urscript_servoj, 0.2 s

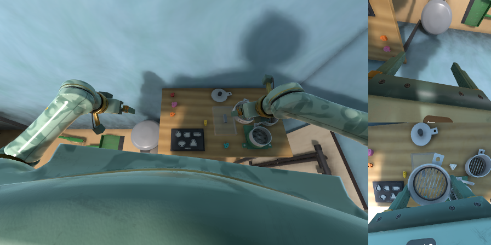R joints 51 57 -75 128 66 -88 -100, 395 -206 178, 34 10 -94, 30 -95 1, 89. L joints -6 46 -10 132 65 -105 68, 352 309 162, 33 -1 -94, 0 100 -1, 110. Torso joints 368. Base. Camera 114 7 670, 39 5 -92, 12 -99 0
servoj([0.8927, 0.9880, -1.3089, 2.2353, 1.1575, -1.5412, -1.7378]) # right
rq_move(49) # right
servoj([-0.0989, 0.7985, -0.1754, 2.3064, 1.1313, -1.8355, 1.1899]) # left
rq_move(0) # left
set_torso([0.368])
set_base([0.000, 0.000, 0.0000])

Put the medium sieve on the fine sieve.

servoj([0.8742, 1.2214, -1.2862, 2.2970, 1.2006, -1.3045, -2.1167]) # right
rq_move(72) # right
servoj([-0.0982, 0.7983, -0.1760, 2.3060, 1.1314, -1.8369, 1.1908]) # left
set_base([0.000, 0.000, -0.0002])
